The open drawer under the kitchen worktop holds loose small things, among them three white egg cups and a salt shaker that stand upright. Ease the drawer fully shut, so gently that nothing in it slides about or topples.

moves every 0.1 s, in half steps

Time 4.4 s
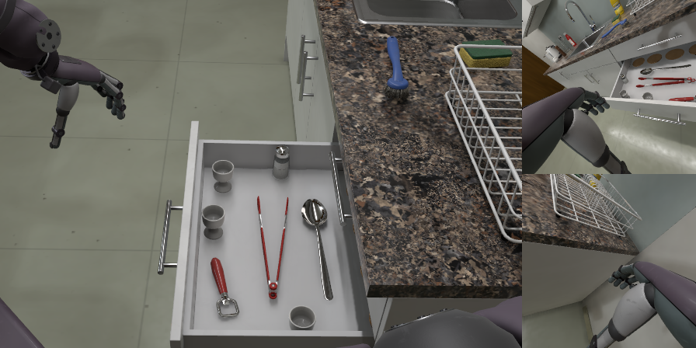C541 R621675350500600500569500572114t515476637i521609641m504609641r487610636l472611618e530579295 L432674476500600500431500428114t515524637i521391641m504391641r487390636l472389618e384555401

R499498499 L499498499t500499500i500501500m500501500r500501500l500501500
L500502497500502500500t500489502i500512500m500512500r500512500l501510503
L502510496500504497500l501511502
R497498500 L502514496502506496500t500483501i500511500m500512500r500512500l500515501
L501518499503506495500t500486500i500512500m500512500r500512500l500512500
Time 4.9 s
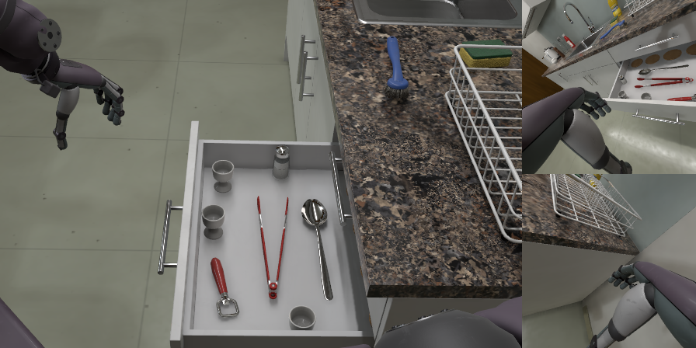C541 R621675350500600500569500572114t515476637i521609641m504609641r487610636l472611618e530579295 L432676476501600500429501429089t515508640i521404641m504404641r488404636l473405621e383555402

L503518497503506495500t500488500i500512500m500512500r500512500l500512500
L504520496502506496500t500488500i500512500m500512500r500512500l500512500
L506518495502508496500t500489500i500512500m500512500r500512500l500512500
L507518496500508494500t500490500i500512500m500512500r500512500l500510500
L506520495502508493500t500499501i500502500m500501500r500505500l500502500
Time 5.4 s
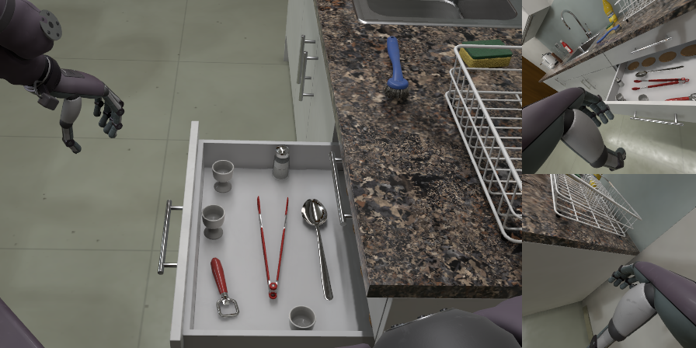C541 R621675351500600500569500572114t515476637i521609641m504609641r487610636l472611618e530579295 L434681476504600502426504433051t515491639i521424641m504424641r488424636l473423621e380558407

L507522496502508493500t500503500i500504500m500504500r500504500l500502500
L509528495502510493500t500502500i500503500m500503500r500503500e482524537
L512534495503512492500t500499500m500505500r500503500l500502500e476530545
L514542495503512492500t500496500i500502500e466540552
L514544495505512490500i500502500e453548555
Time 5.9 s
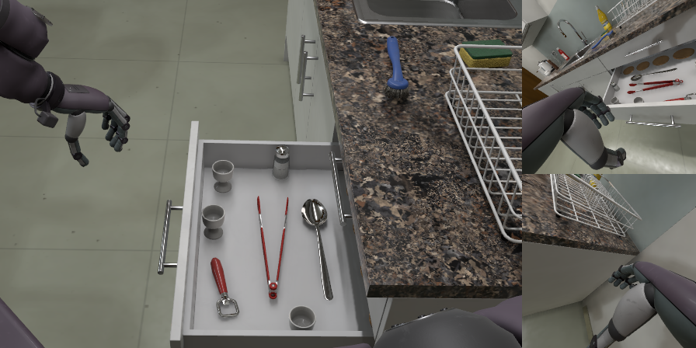C541 R621675351500600500569500572114t515476637i521609641m504609641r487610636l472611618e530579295 L437688475509599503421510439049t515491640i521427641m504427641r488427636l473424621e376563415

L516550494503514489500t501486498i500508498m500504499e441562560
L520566493505520488500t500499500i500501500m500501500e416592574
L527582492507524483500t500501500i500498500m500499500e396626584
L533594492510528481500e390658587
L537600494510530478500m500499500e405672579
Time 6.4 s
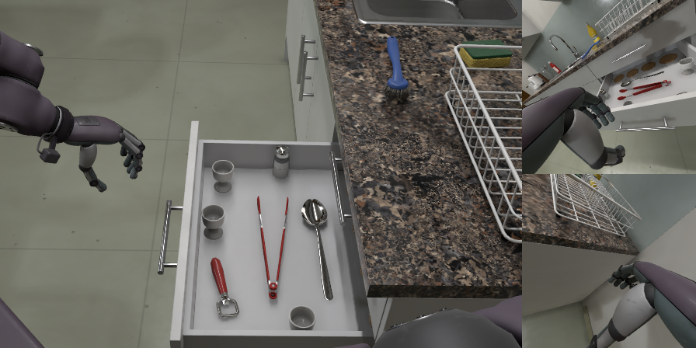C541 R621675351500600500569500572114t515476637i521609641m504609641r487610636l472611618e530579295 L443704473520598505414520453045t515488640i521428640m504427640r488427636l473424621e359584431

L540604494510530478500e431672570
L542606493510532478500
L542604493510532478500
L542598493511532479500
L537588494510530481500
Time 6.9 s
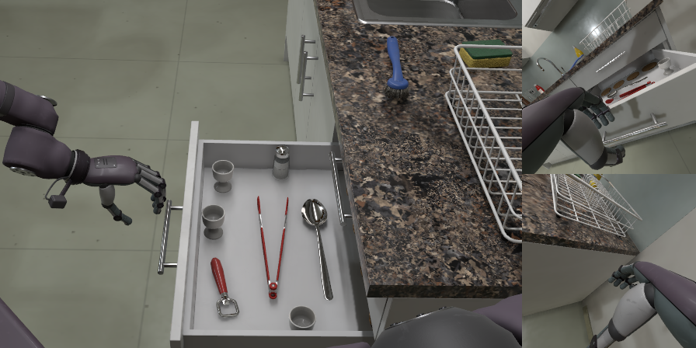C541 R621675351500600500569500572114t515476637i521609641m504609641r487610636l472611618e530578296 L453726472537593505410537476046t515489640i521428640m504427640r488427636l473424621e350617444

L534578496510530481500
L530566498508528482500
L524556497507524483500
L520544498505518488500
L514534498503514492500
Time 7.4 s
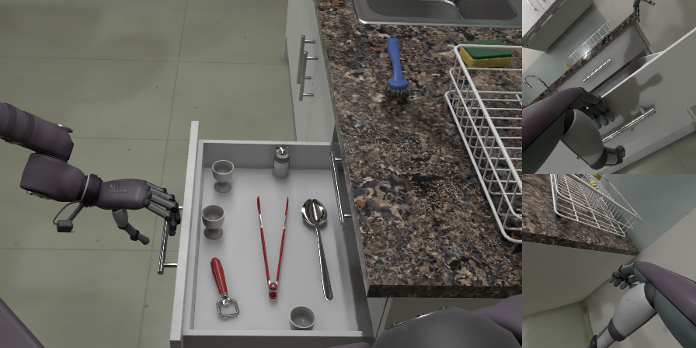C541 R621675351500600500569500572114t515476637i521609641m504609641r487610636l472611618e530578295 L460739472548587502413548495046t515489640i521428640m504427640r488427636l473424621e355635449

L513526499503508495500
L511522498
L511518498501502499500
L511516498m500497501
L510510499m500496501
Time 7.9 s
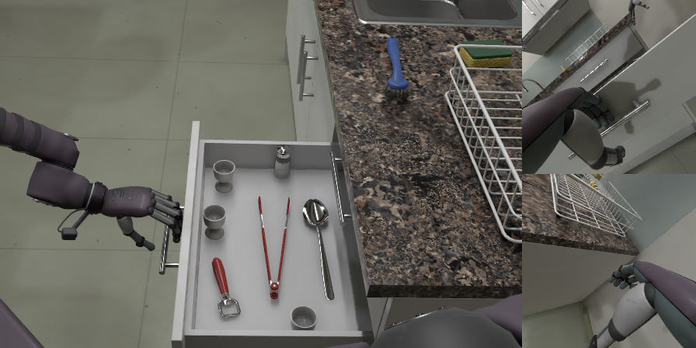C541 R621675351500600500569500572114t515476637i521609641m504609641r487610636l472611618e530578296 L462744472550586502414550498044t515489640i521428640m504431640r488427636l473424621e357641450

Lm500495501
Lm500495501
hold
Lm500495502
Lt500495500i500504500m500502501r500505500l500505500
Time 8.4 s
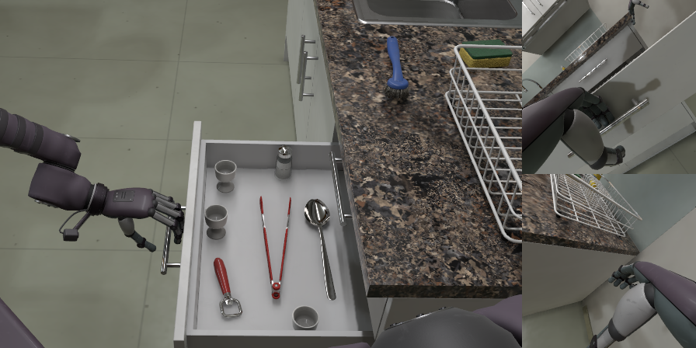C541 R621675351500600500569500572114t515476637i521609641m504609641r487610636l472611618e530578295 L462744472550586502414550498045t515489640i521428640m504429640r488427636l473424621e358642450

L506498498m500504501
L511496498t500495500i500504500m500505500r500505500l500505500
L518496500t500496500i500504500m500505500r500505500l500505500
L526494499t500496500i500504500m500505500r500505500l500505500
R499498499 L537496499t500496500i500504500m500504500r500505500l500505500
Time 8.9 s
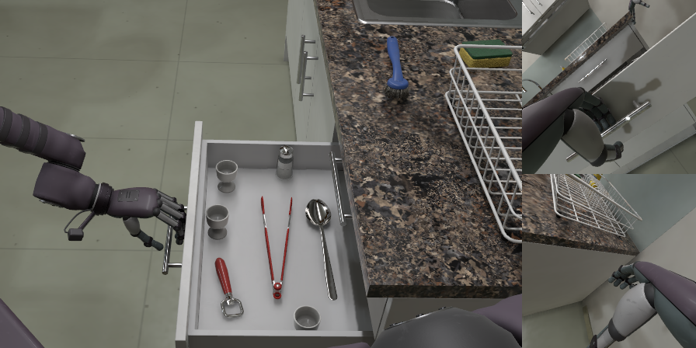C541 R621675351500600500569500572114t515476637i521609641m504609641r487610636l472611618e530578295 L465744472551586502414551498029t516481640i521435640m504439640r488436636l473433621e359642451

L547496501t499496500i500504500m500504500r500505500l500505500
L557498501t499496500i500504500m500504500r500505500l500505500
L564498500t500496500i500504500m500504501r500505500l500505500
L572498500t500495500i500504500m500504501r500505500l500505500
L577498499t500495500i500504500m500504500r500505500l500505500
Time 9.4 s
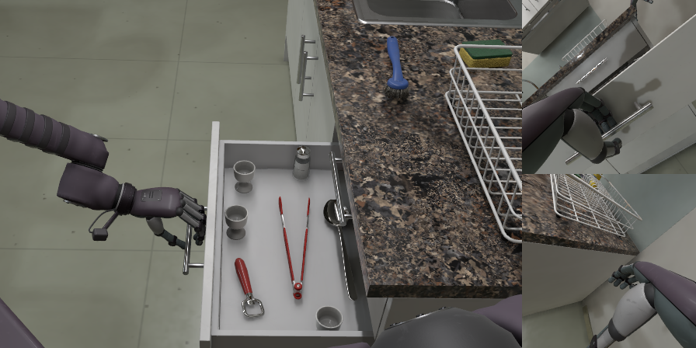C541 R621675351500600500569500572114t515476637i521609641m504609641r487610636l472611618e530578295 L477743472551586501414551498015t515475640i521441640m504448640r488444636l473441621e366645453

L581498501t500495500i500504500m500505500r500505500l500505500
L581500501t500495500i500504500m500504500r500505500l500505500
L581498501t500495500i500505500m500504501r500505500l500505500
L581500501t500495500i500505500r500505500l500505500
L581498501t500500499i500505500r500504500l500505500
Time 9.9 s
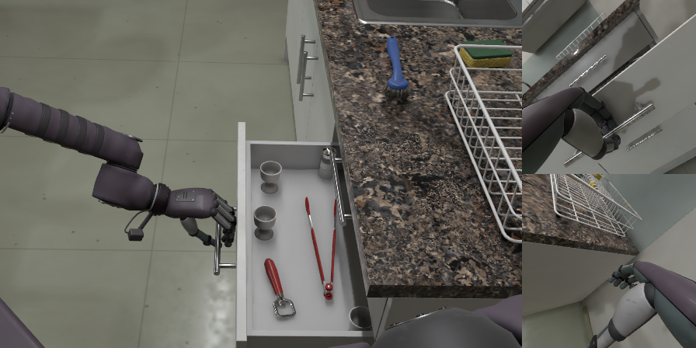C541 R621675351500600500569500572114t515476637i521609641m504609641r487610636l472611618e530578295 L494744473551586501414551498002t515470640i521449640m504455641r487452636l473449621e378648456

L582498499t500500499i500505500
L582498499i500505500
L581498501t500494499i500501499m500501499r500505500l500504500
L581498501t501482495i499505496m500503498
L581498501t503472490i498510493m500506496
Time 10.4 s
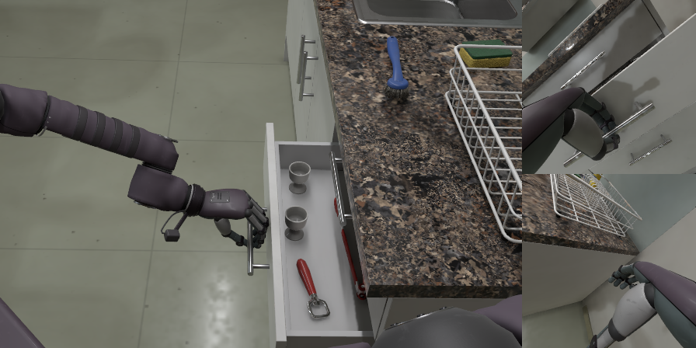C541 R621675351500600500569500572114t515476637i521609641m504609641r487610636l472611618e530578295 L511744473550586501414550498000t515467639i520455638m504458639r487457636l472453621e392651457

L581496501t503470488i499512494m500506497l500503499
L581494501
L581494501i499509496r501504498
L581494501t503472489i498509496m501505498
L578494500
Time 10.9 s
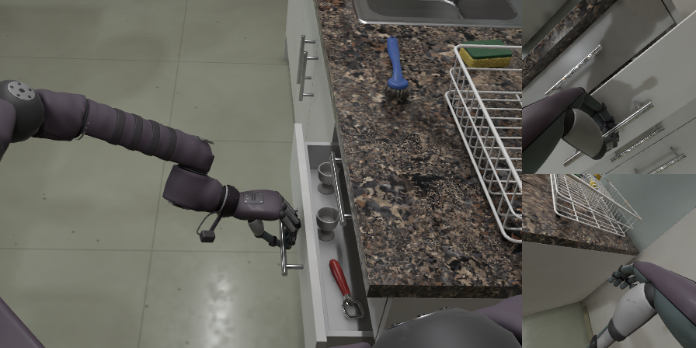C541 R621675351500600500569500572114t515476637i521609641m504609641r487610636l472611618e530578295 L527744474550587502413550499000t515466639i521457638m505461638r488459636l472452622e408652455

L572494500t503471488i499510495r501503498
L562494501
L555494499i498510495
L547494499
L540494500
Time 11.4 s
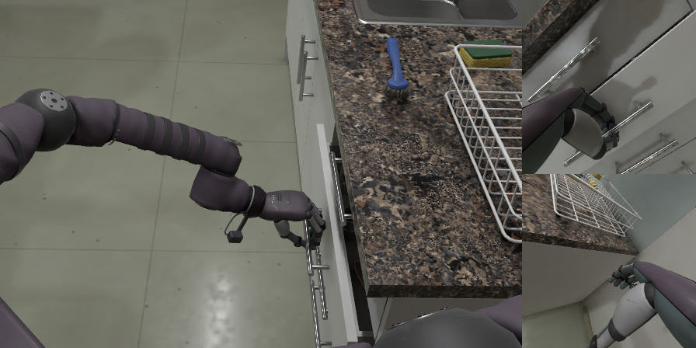C541 R621675351500600500569500572114t515476637i521609641m504609641r487610636l472611618e530578295 L539744474550587502413550499000t515466639i521457638m505461639r488459636l472452622e422653452

L534494499
L528494499
L524494500
L521494500
L518494500
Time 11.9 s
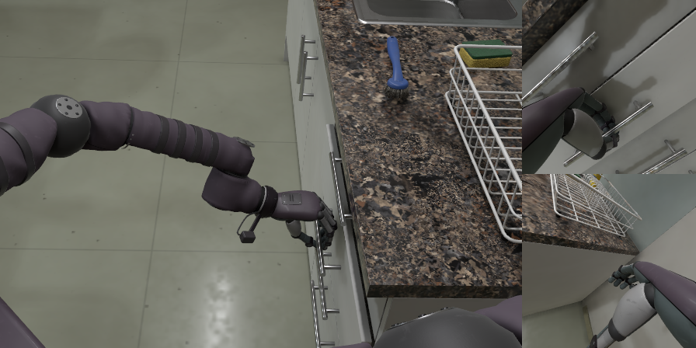C541 R621675350500600500569500572114t515476637i521609641m504609641r487610636l472611618e530578295 L545744474550587502413550499000t515466639i521457638m505461639r488459636l472452622e428654449

L518494500
L517494501
L516494500
L513494499m499505497
L507494499t503471488
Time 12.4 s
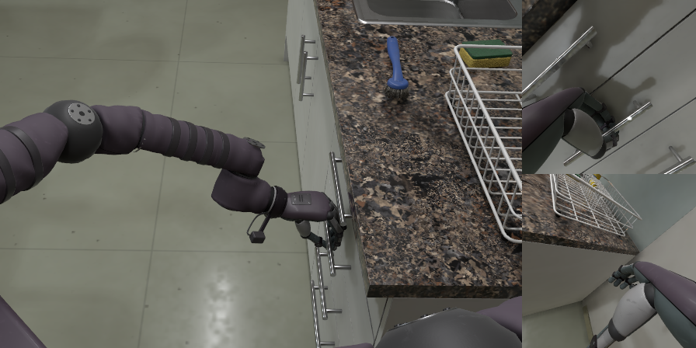C541 R621675350500600500569500572114t515476637i521609641m504609641r487610636l472611618e530578295 L549744474550587502413550499000t515465639i521457638m504461639r487457636l472451622e433654447

L504494499i498511494m500506497
L506494500i498512494
L506494500
hold
hold
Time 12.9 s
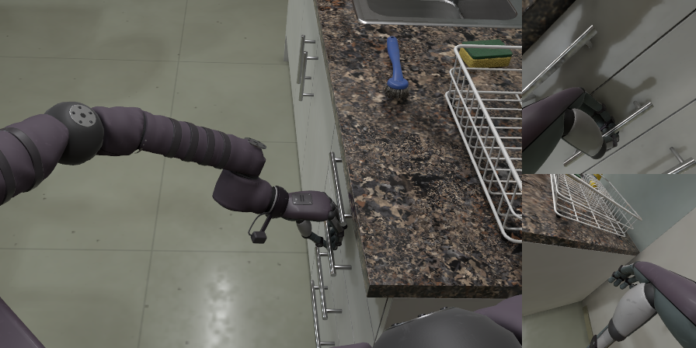C541 R621675351500600500569500572114t515476637i521609641m504609641r487610636l472611618e530578295 L550744474550587502413550499000t515466639i520457638m504462639r488458636l472452622e434655446

hold
L497494500t503473489i499509495m500503498r500501499l501502499
L494492500t502488495i500497499m500492501r500496500l500495500
L489488499t501508500i501489501m499483502r499480501l499486500
L483482499t500517501i501483502m499480502r500482500l500482499
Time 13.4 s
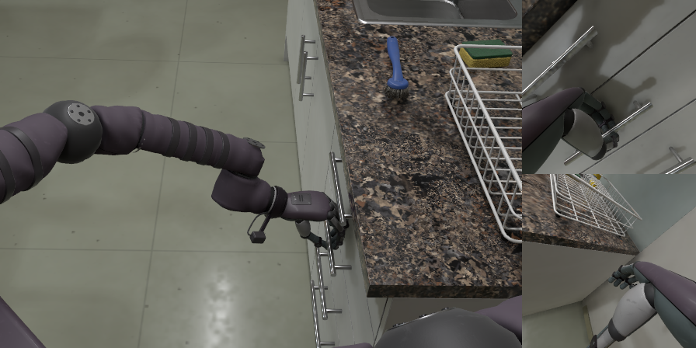C541 R621675350500600500569500572114t515476637i521609641m504609641r487610636l472611618e530578295 L549744474550587502413550499002t515468639i521450639m504451639r487446637l471443622e433654447

L477472499t500519501i500481502m500487500r501486499l501486499
L473466500t500512501m501490500r501491499l501492499
L467462499t500503500m501489500r500494500
L460454500t500499500m500493501
L448450498l500499500
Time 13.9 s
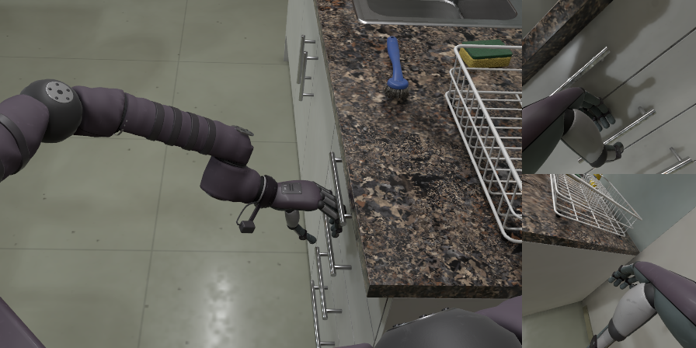C541 R621675350500600500569500572114t515476637i521609641m504609641r487610636l472611618e530578295 L543736474550587502413550498033t515482640i521434640m504434640r488434636l472432620e425648452

L436448498
L424452498
L418458498
L415466498
L422472497
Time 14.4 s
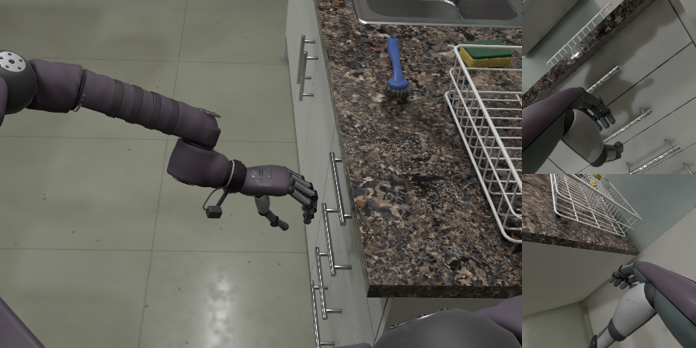C541 R621675350500600500569500572114t515476637i521609641m504609641r487610636l472611618e530578295 L527727474550587502413550498033t515482640i521434640m504434640r487434636l472431620e408639457

L435482496
L452488497
L472494498
hold
hold
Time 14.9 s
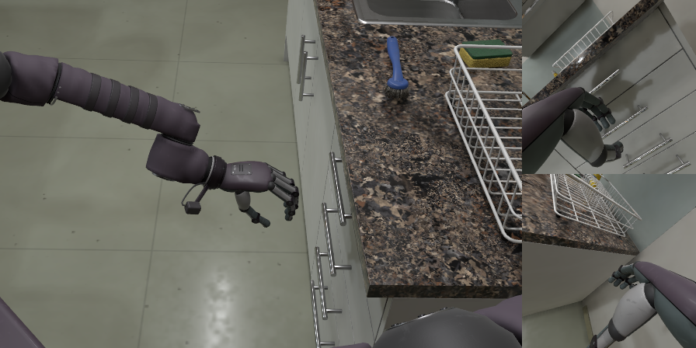C541 R621675350500600500569500572114t515476637i521609641m504609641r487610636l472611618e530578295 L519725473550587502413550498033t515482640i521434640m504434640r487434636l472431620e398637458

hold
hold
hold
L497496500
hold
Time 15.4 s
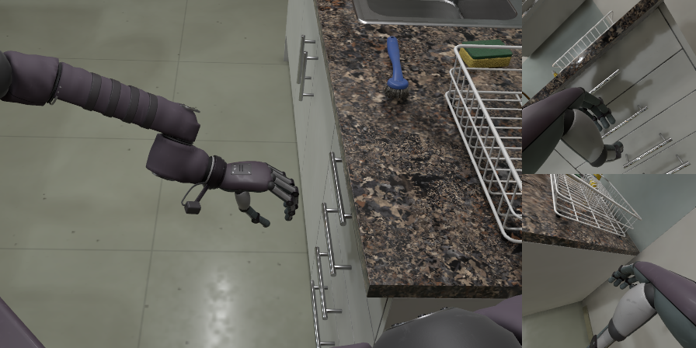C541 R621675351500600500569500572114t515476637i521609641m504609641r487610636l472611618e530578295 L519725473550587502413550498033t515482640i521434640m504434640r487434636l472431620e398636458

hold
hold
hold
hold
hold
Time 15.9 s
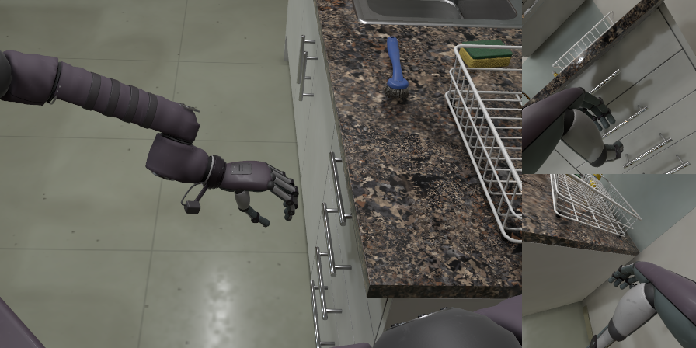C541 R621675350500600500569500572114t515476637i521609641m504609641r487610636l472611618e530578295 L519725473550587501413550498033t515482640i521434640m504434640r487434636l472431620e398636458

hold
hold
hold
hold
hold
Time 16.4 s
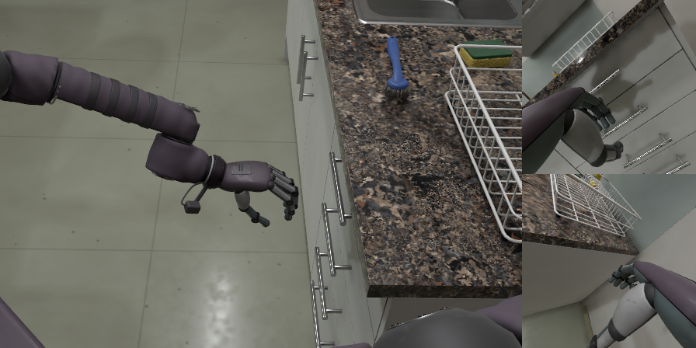C541 R621675350500600500569500572114t515476637i521609641m504609641r487610636l472611618e530578295 L519725473550587502413550498033t515482640i521434640m504434640r487434636l472431620e398636458

hold
hold
hold
hold
hold
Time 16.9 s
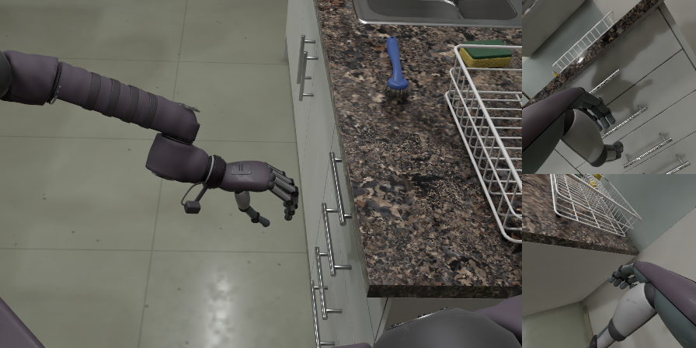C541 R621675350500600500569500572114t515476637i521609641m504609641r487610636l472611618e530578295 L519725473550587501413550498033t515482640i521434640m504434640r487434636l472431620e398636458

done
